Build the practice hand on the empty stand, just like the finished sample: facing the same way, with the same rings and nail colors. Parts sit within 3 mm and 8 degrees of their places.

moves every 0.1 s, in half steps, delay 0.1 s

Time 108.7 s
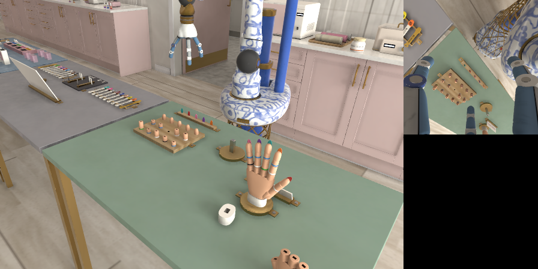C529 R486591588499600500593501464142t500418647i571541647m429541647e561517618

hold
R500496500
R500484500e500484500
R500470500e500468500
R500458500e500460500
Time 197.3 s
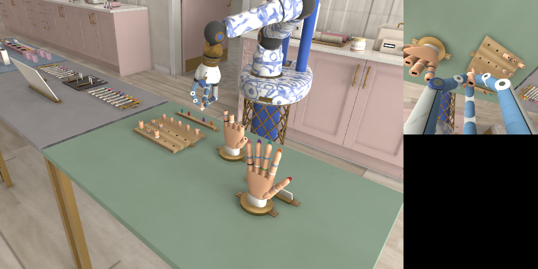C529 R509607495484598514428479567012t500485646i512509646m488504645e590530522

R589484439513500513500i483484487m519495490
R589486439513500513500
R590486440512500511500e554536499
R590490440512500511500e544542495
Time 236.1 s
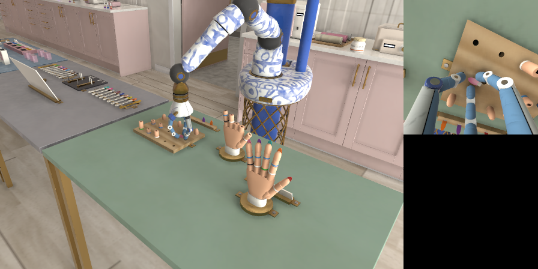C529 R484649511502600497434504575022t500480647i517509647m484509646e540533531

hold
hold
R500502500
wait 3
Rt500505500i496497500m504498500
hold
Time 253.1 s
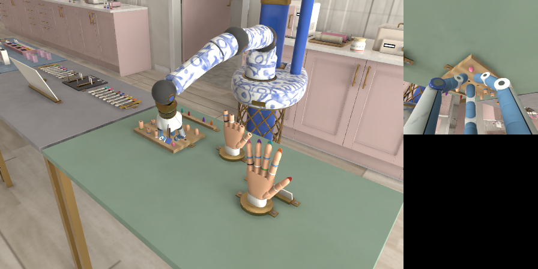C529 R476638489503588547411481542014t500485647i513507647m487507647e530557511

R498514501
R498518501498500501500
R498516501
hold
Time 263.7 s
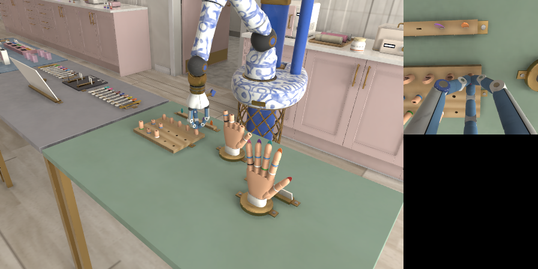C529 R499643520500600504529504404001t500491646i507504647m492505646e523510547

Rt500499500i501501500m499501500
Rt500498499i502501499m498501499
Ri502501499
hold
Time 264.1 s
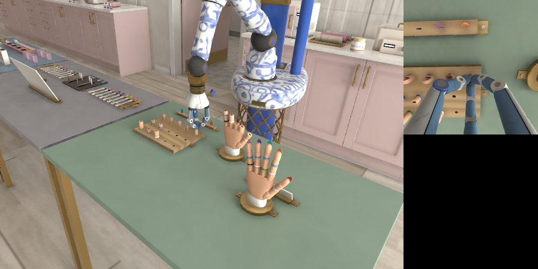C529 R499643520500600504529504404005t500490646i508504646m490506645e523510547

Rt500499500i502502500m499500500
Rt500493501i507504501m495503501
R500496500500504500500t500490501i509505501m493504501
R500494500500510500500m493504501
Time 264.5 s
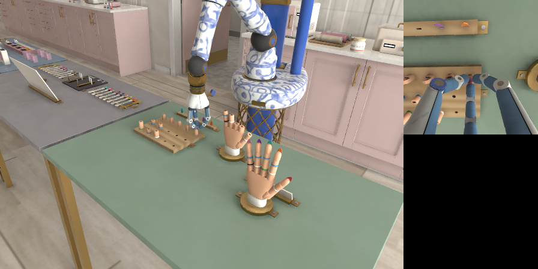C529 R498642520500600504527504404016t500483646i514508646m486508646e524510547

R500492500500518500500i504503500
R500492500500524500500
R500494500501530502500i501501500
R499498498501534502500
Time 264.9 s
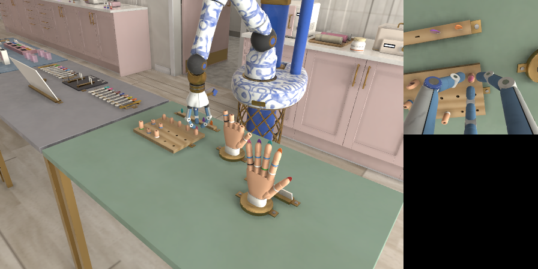C529 R499641520501600504510504401025t500479646i518510646m482510646e525509547

R499498498501536502500
R498498501500536500500
R500498500498536501500
R500498500501536502500
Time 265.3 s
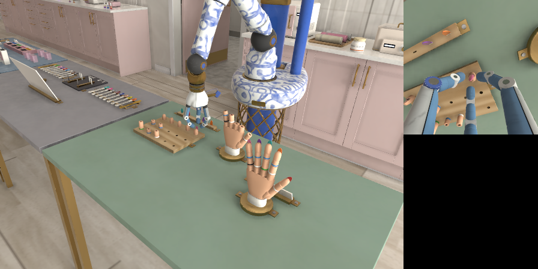C529 R498641520501600503479503402026t500479646i518511646m482510646e527509546

R500498500501536502500
R499500498500536500500
R499500498500536500500
R500498500501536502500
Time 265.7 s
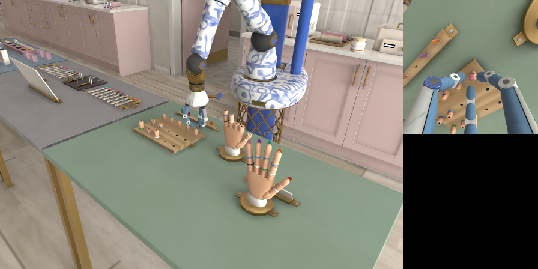C529 R498641519502600503453503412026t500479646i518511646m482510646e528509544

R500498500501536502500
R502500499500536500500
R500500500500536500500
R500500500501536502500
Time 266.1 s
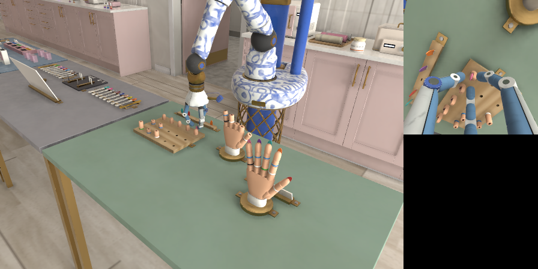C529 R499641519502600502433503426026t500479646i518511646m482510646e530509542

R500500500501536502500
R499500498498536501500
R499498498498536501500
R500498500501536502500
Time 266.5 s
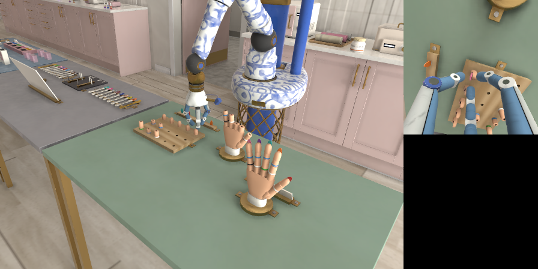C529 R499640519502600501413503450026t500479646i518511646m482510646e531509541

R500500500501536502500
R499500498500538500500
R500500500500538500500
R500500500501536502500
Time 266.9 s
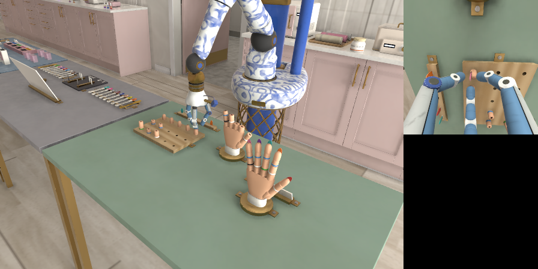C529 R499641519503600501403503477026t500479646i518511646m482510646e533509539

R500500500501534502500
R500500500500536500500
R500500500500536500500
R500500500501536502500
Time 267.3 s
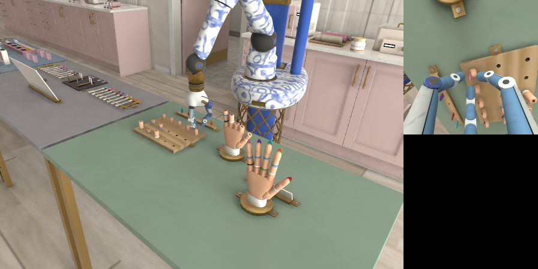C529 R499641519503600500400502504026t500479646i518511646m482510646e535510537

R500500500501536502500
R500502500499536503500
R500502500499536503500
R502500499500536500500
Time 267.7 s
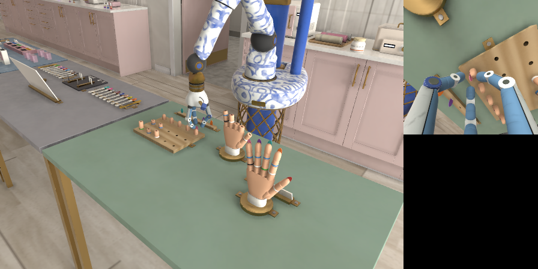C529 R499641519502600500405502532026t500479646i518511646m482510646e537510535

R500502500500536500500
R497502499501536502500
R500502500501536502500
R500502500498532501500
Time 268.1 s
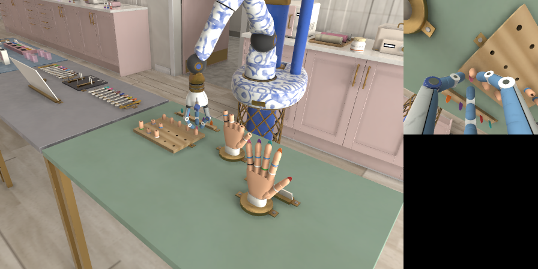C529 R499642518501600500417501556026t500479646i518511646m482510646e538511533

R500504500498526501500
R498504501500520500500
R500502500500512500500
R500500500500506500500
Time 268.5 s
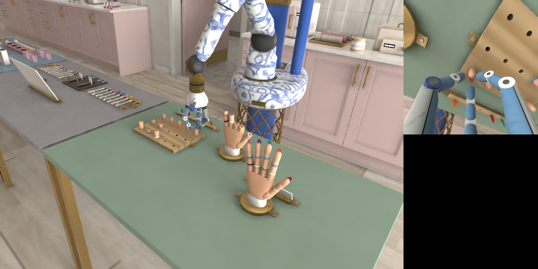C529 R499642518501600499425502566026t500479646i518511646m482510646e539512532

hold
hold
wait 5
R500506500501500502500
R497512499
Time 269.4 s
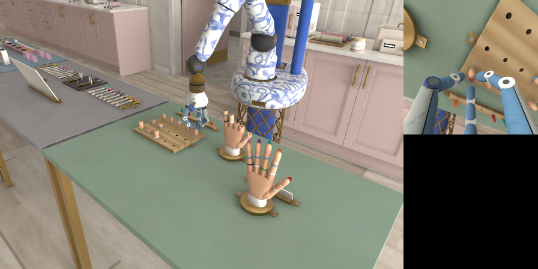C529 R499642518501600499426501567026t500479646i518511646m482510646e539512531

R496522498
R494530499
R496526500499500503500
R500518500
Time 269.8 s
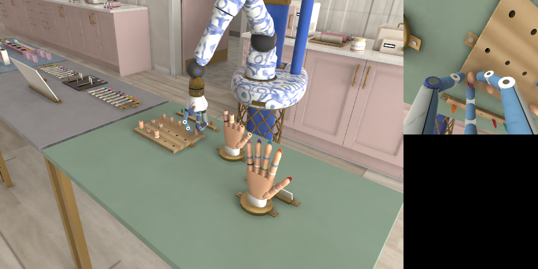C529 R498648518500600499426500567026t500479646i518511646m482510646e536516529

hold
hold
hold
Rt500504500i496498500m504498500
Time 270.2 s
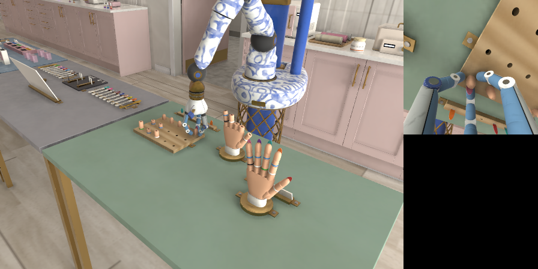C529 R498649518499600499426500567026t500479646i518511646m482510646e535516529

hold
Rt500504500i496498500m504498500
Rt500504500i496497500m504498500
Rt500504500i496497500m504498500
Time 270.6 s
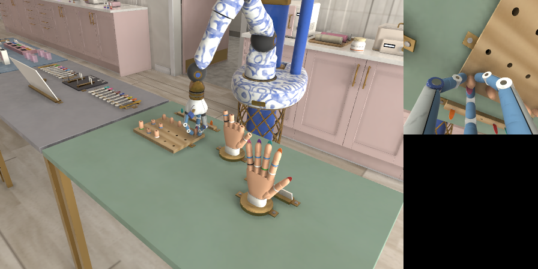C529 R498649518499600499426500567016t500484647i514508647m486508647e535516529

Rt500505500i498499500m505497500
Rt500505497i493496496m507496496
Rt500510494i485492491m515492491
Rt500515491i479488486m520488486
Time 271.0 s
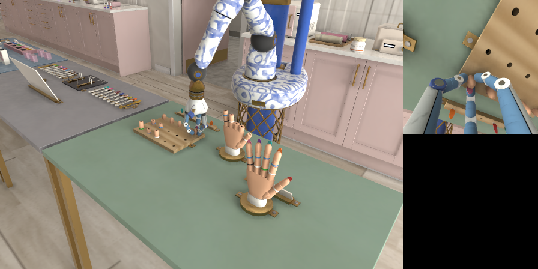C529 R498649518499600499426500567013t500486646i513507647m488507646e535516529

Ri480489487m519489487
Rm518490488
R500500500
hold
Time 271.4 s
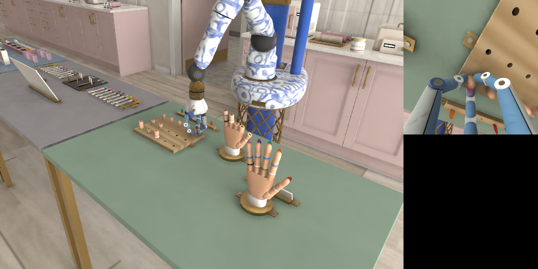C529 R498649518499600499426500567012t500486646i513507646m488507646e535516529

hold
R500490500
R500480500
R502462499499500498500
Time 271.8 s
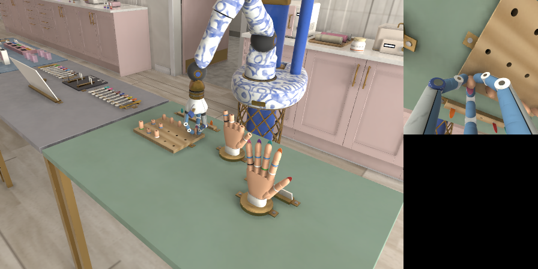C529 R498647518499600499426500567012t500486646i513507646m489507646e536515530

R504444495
R514428484498500497500
R526416474497500495500
R536416467495500492500
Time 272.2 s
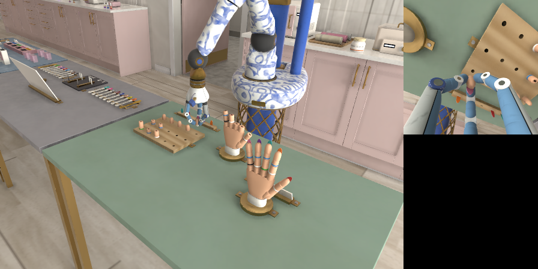C529 R501632515502600497426503567012t500486646i513507646m489507646e545506535

R544418460494500490500
R548424453492500488500
R552428451491502489500
R552434451491502489500
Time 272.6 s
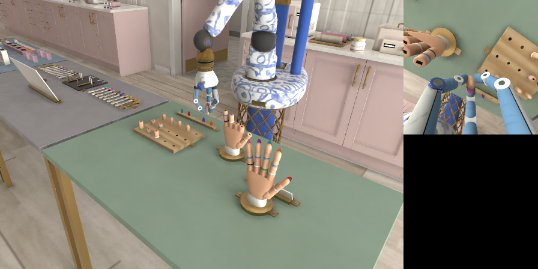C529 R513613504510599490427514567012t500486646i513507646m489507646e555497544

R550442452492500488500
R543456459494500490500
R535470469495500492500
R523486481496500493500
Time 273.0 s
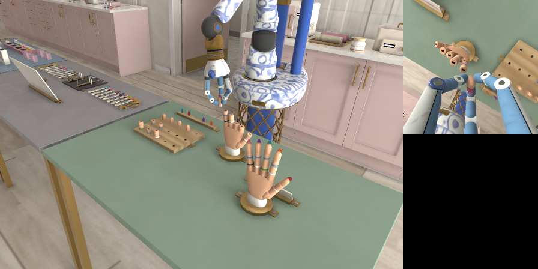C529 R522605497515598487428520566012t500486646i513507646m489507646e559494548

R513498487
hold
hold
R500500500
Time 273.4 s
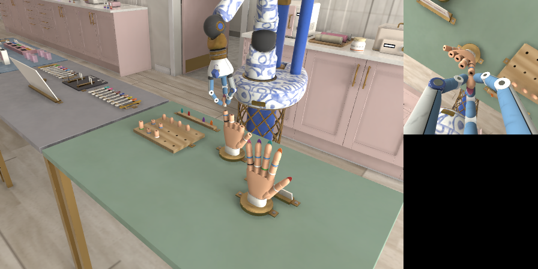C529 R523605495517597486428522566012t500486646i513507646m489507646e559494548

hold
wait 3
R500502500500506500500
R500504500501514502500
R501506502501520502500
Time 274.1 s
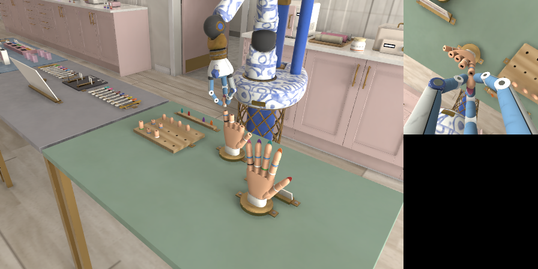C529 R523605495516598485431522569012t500486646i513507646m489507646e560494548

R501508502501522502500
R500510500501516502500
R501510497
R502508499
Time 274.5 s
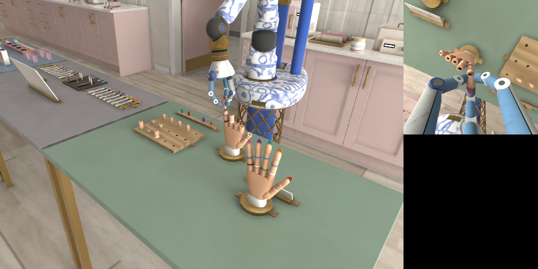C529 R523607495513598484439521577012t500486646i513507646m489507646e560495547

R500506500
R500504500
R502504499
R502506499
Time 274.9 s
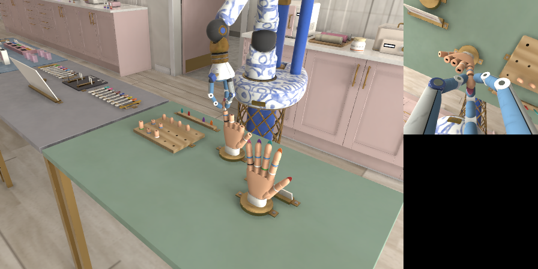C529 R524608495513598484439521577012t500486646i513507646m489507646e560495546

R502506499
R500506500
R499506498
R499506498t501514493i479490487m517490490
